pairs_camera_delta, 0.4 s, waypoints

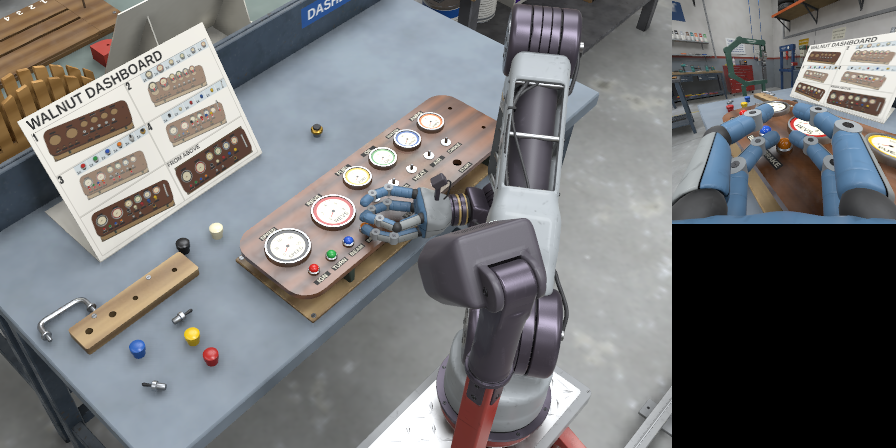R 61 -14 1465, -99 7 -8, -11 -75 65, 20, tips 18 -18 146, 18 18 147, -18 13 147, -18 -13 147. Base. Camera 1184, 0 -67 -74

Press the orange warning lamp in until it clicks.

position x=+0 y=-5 z=-5 rotation rx=+0.1 ry=+0.0 rz=+0.0 grip=-14 thumb thumb_x=+0 thumb_y=+8 thumb_z=+0 index index_x=+0 index_y=-8 index_z=+0 middle middle_x=+0 middle_y=-8 middle_z=+0 ring ring_x=+0 ring_y=+8 ring_z=+0 | base forward=+0 left=+0 turn_left=+0.0
